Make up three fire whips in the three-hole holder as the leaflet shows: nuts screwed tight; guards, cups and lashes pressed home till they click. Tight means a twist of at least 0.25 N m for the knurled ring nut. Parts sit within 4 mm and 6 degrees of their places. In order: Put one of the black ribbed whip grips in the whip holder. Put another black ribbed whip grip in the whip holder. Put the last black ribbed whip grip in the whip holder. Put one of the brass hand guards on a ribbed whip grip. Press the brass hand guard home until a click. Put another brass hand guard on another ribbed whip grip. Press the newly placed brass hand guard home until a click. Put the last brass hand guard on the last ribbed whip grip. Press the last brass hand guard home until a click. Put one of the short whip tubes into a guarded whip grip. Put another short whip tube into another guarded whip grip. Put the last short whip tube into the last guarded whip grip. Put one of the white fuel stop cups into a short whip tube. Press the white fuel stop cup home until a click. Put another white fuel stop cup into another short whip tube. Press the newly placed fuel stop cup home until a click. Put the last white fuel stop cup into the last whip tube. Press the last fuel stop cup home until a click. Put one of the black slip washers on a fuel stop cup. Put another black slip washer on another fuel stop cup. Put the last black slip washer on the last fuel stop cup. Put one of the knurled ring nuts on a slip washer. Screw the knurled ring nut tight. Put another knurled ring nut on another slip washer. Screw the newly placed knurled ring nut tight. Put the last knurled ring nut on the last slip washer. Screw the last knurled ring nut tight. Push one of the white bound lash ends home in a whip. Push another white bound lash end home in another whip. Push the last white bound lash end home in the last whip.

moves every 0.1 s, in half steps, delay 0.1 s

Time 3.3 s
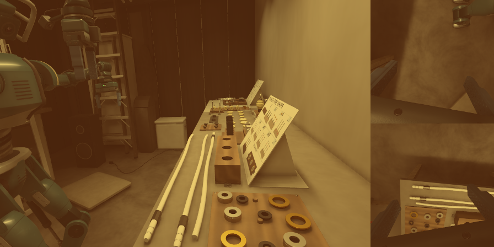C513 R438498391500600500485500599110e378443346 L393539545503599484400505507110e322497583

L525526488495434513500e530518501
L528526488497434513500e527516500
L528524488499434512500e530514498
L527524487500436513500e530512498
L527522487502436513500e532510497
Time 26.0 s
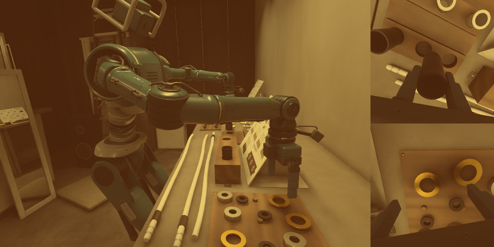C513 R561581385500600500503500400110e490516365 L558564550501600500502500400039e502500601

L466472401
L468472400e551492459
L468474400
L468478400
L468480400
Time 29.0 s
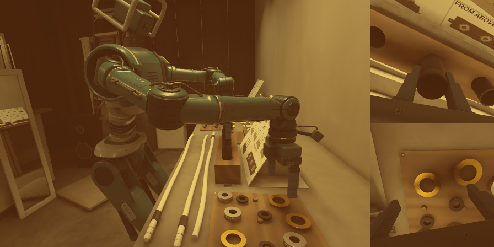C513 R561580385500600500503500400110e490517365 L539570468500600500503500400039e537507543

L502536499
L502520499
hold
hold
L502502499500500500523
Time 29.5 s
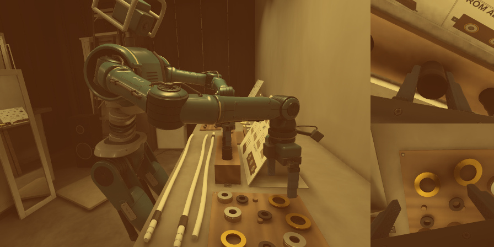C513 R561580385500600500503500400110e490516365 L539578468500600500502500400039e536511543

hold
hold
hold
hold
hold
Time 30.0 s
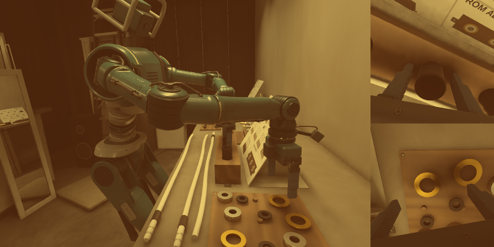C513 R561581385500600500503500400110e490517365 L539578467500600500502500400062e536512542

L500492500
L500478500
L500466500
L500458500
L501452511500504500500
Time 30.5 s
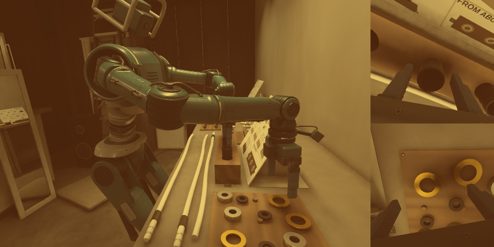C513 R561581385500600500503500400110e490517365 L539573468500600500503500400062e537509543

L504450527500508500500
L511456550500508500500
L518462576498508501500
L520472595499508503500
L520482599501506502500
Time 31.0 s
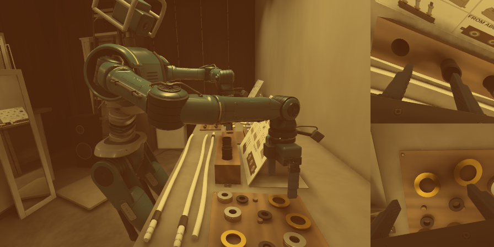C513 R561581385500600500503500400110e490517365 L542561481500600499496499400062e536503554

L520490599500506500500
L520494599500506500500e460484585
L521498601501504502500
L523500600501504502500
L523502600500504500500
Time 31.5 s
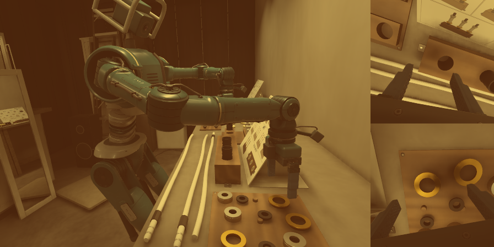C513 R561581385500600500503500400110e490517365 L548559509500600500491500400062e525500579

L521504601500504500500
L520506599500504500500
L522508598
L523508600500502500500e449492541
L523508600500504500500
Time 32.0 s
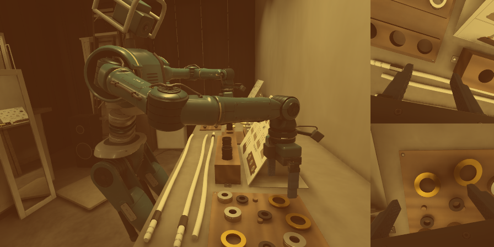C513 R561581385500600500503500400110e490517365 L555560538500600499487499401062e509500596

L523508600502504499500
L523510600502504499500
L522510598
L522508594500502500500
L519506578500502500500
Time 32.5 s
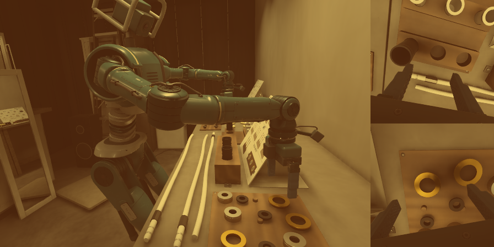C513 R561581385500600500503500400110e490517365 L561563565500600500484500401062e497499604

L512504552500502500500
L505502529
L502502513
L501500502
hold
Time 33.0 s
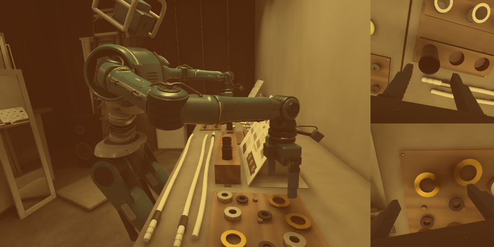C513 R561580385500600500503500400110e490517365 L563564576500600500483500402062e494499606

hold
hold
L505516506
L508532512
L504546509
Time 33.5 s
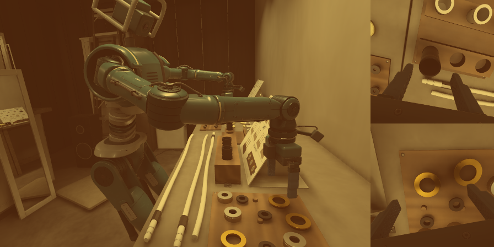C513 R561580385500600500503500400110e490517365 L564566577500600500483500402062e495499606

L502554504
L500550500
L502538499
L500520500
hold
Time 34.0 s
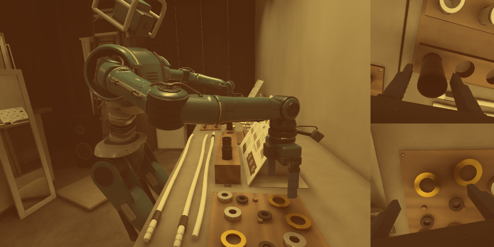C513 R561581385500600500503500400110e490517365 L564578577500600500482500402062e497502604

hold
L500500500
L500500500500500500460
L500500500500500500460
L500500500500500500460
L500500500500500500460
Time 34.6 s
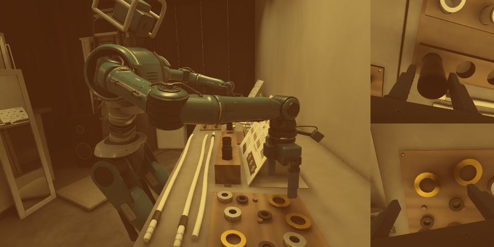C513 R561581385500600500503500400110e490517365 L564578577500600500482500402048e497502604

L500500500500500500460
hold
L500498500
L500484500
L500468500
L499456498
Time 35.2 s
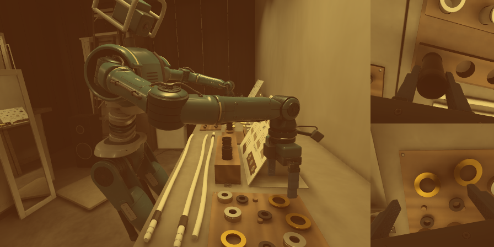C513 R561581385500600500503500400110e490517365 L564576577500600500482500402039e496501605

L499450494e496480504
L490456471e496486502
L480464445e500494500
L471470423e509496496
L468470409e516496492
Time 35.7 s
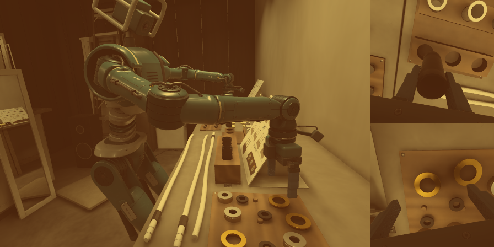C513 R561580385500600500503500400110e490516365 L562565571500600500483500402039e495499605

L467472402e525494488
L466474401
L464476402
L464476402500502500500
L464478402
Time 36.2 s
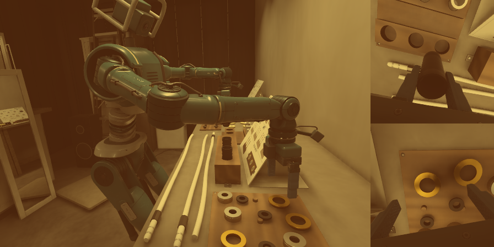C513 R561581385500600500503500400110e490517365 L553558544500600500483500402039e502498601

L466482401501500502500
L465490399
L465498399500500500500
L464508402e558502433
L468512409e553500431
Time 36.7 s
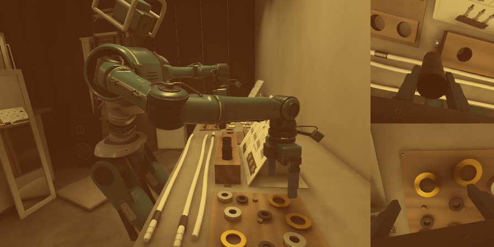C513 R561581385500600500503500400110e490516365 L543554516500600500482500402039e518498588

L475512427
L482508451500500500500
L492504475
hold
hold
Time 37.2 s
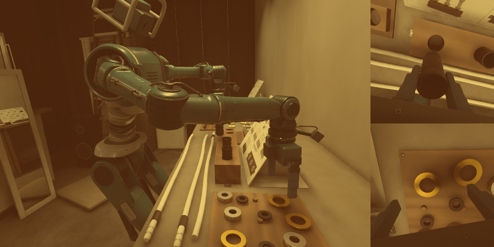C513 R561581385500600500503500400110e490516365 L537556499500600500482500402039e528499574

hold
R497514504500502500462 L513500498
R495526507 L525504496
R495530507 L532508493
R496524506 L534510492
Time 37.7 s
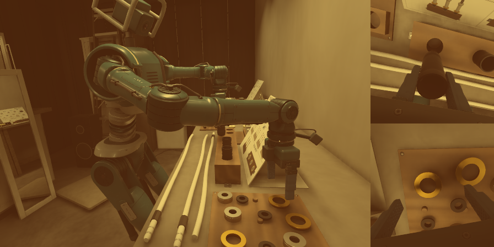C513 R561584386500600500503500400092e489518365 L540557498500600500482500402039e529500573

R497514504 L524514495
L513516498
L504518500
L500520500
L500532500
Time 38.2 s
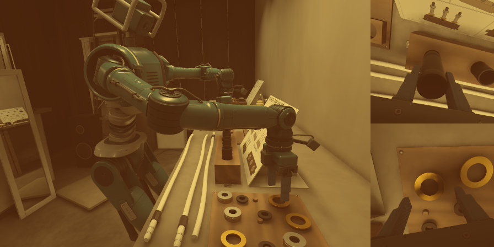C513 R560587386500600500503500400072e489519366 L545561497500600500482500402039e529501571

R500500500 L502542499
L502552499
L503556501
L503548501
L502536499
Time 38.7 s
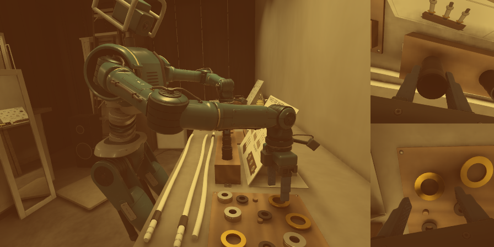C513 R560587386500600500503500400072e489519366 L545573497500600500482500402039e529507571

L502520499
hold
hold
R505522502500502500500
R510544506
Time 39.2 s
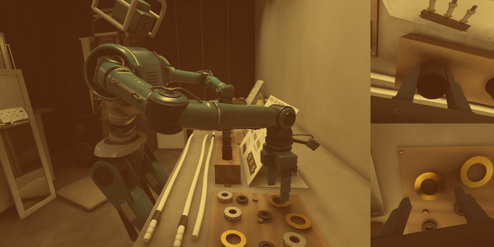C513 R560587386500600500502500400072e490520366 L544578497500600500482500402039e529509570

R507548505
R504538503
R503522501
hold
hold
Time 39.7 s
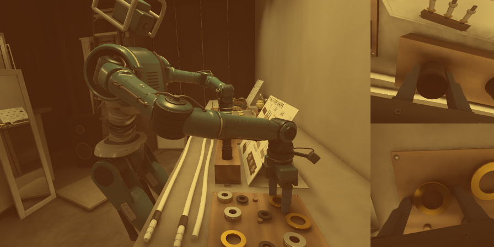C513 R562597387500600500502500400072e491523369 L544578497500600500482500402039e529509570

hold
R499500498500500500460 L502502499499500498517
R500500500500500500460
R500500500500500500460
R500500500500500500460
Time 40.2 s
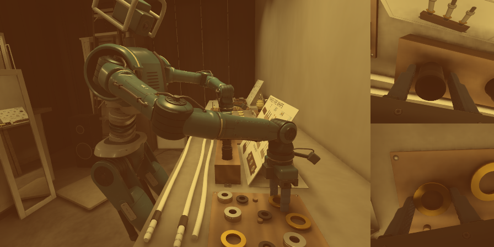C513 R562597387500600499502499400058e491523369 L545578497501600500482500402057e529510570

R500500500500500500490
R500500500500500500490
R500494500500500500490 L500492500
R500486500 L500478500
R495470507 L500464500
R483454520 L500456500e504472503
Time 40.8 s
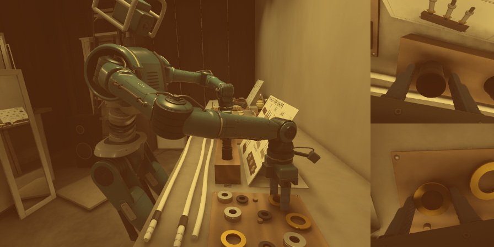C513 R562595387500600499502499400057e491523369 L545576497500600500482500402056e529509571

R474440537 L511454508
R468434552 L530456521498500496500
R465434564502500499500 L551456535499500494500
R466436571 L566454548499500494500
R468442576500500500500 L575450552499500494500
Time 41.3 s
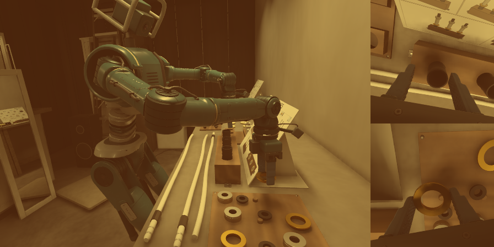C513 R555580399501600500502500400057e488518364 L551564502503600499482500402056e528502574

R472448583501500497500 L579454555499500494500
R475456588 L580456554499500494500
R478462591501500497500 L580456554498500492500
R482470594500500496500 L582458553498500492500
R485476597500500496500 L583460555498500492500
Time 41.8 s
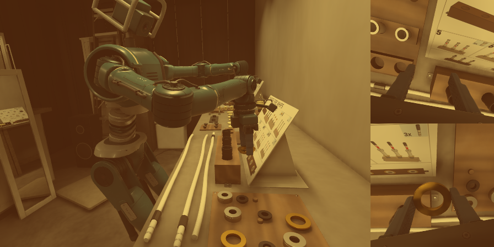C513 R547566422504600500502500400057e493516368 L573551517509600498482500402056e525497580

R486482598500500496500 L586464551498500492500
R486486598500500496500 L588466548499500489500
R486492598502498495500 L592468537498500487500
R486496598502498495500 L594472523497500486500
R486498598501500493500 L585480505499500485500
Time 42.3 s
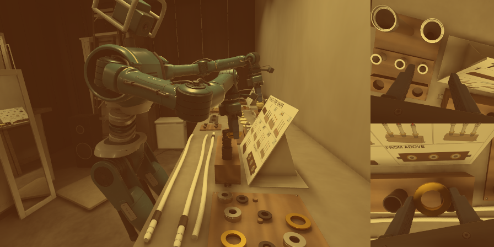C513 R543561449509600500502500400057e505517383 L597541530517598496482499402056e527493576

R485500599501500493500 L567486487500498487500
R485504599501500493500 L543490483500500491500
R485504599501500493500 L517496489500500496500
R482504598502500495500 L504500498
R479504597502500495500 L500500500
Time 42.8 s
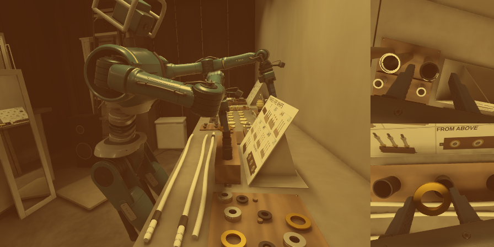C513 R539562480516599500502500400057e515519410 L612538529525597495482500402056e532492567

R481504583502500495500
R486504563500500496500
R492502538501500497500
R496500515
hold
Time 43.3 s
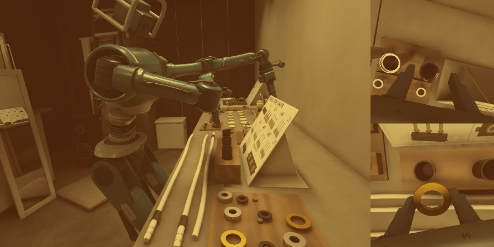C513 R535563497520598500502500400057e516519423 L612538529525597496482500402056e532492567

hold
hold
R514502502
R532506502
R542510504
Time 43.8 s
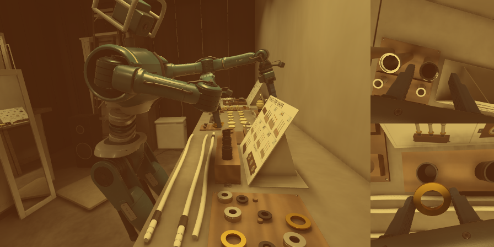C513 R537564497519598501502500400057e516519423 L612538529526597496482500402056e532492567

R542512504499500498500
R530516503
R514518502
R505516502
R503512501
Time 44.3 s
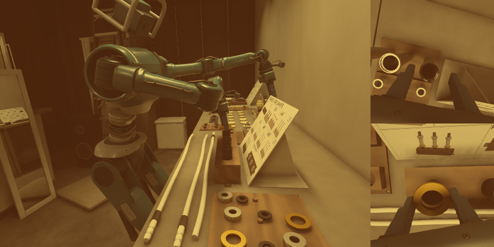C513 R545568498520598500502500400057e516519425 L612538529525597496482500402056e532492567

R502508499
R502504499501500502500
R503504501501500511500
R503504501499500521500
R500506500499500525500
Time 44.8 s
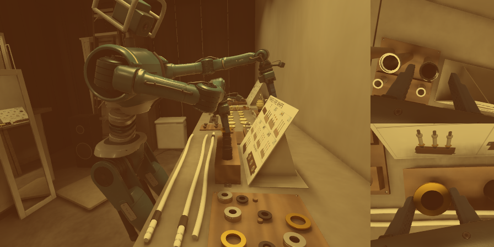C513 R546570498512599500502500400057e516520427 L612538529525597496482500402056e532492567

R498508501501500524500
R498506501501500515500
hold
hold
R500502500500500500510
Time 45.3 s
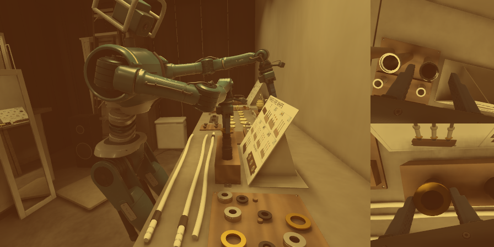C513 R546571498500600500502500400057e516520429 L612538529526597496482500402056e532492567

R500502500500500500506
R500500500
R499490498
R501482497
R502480499
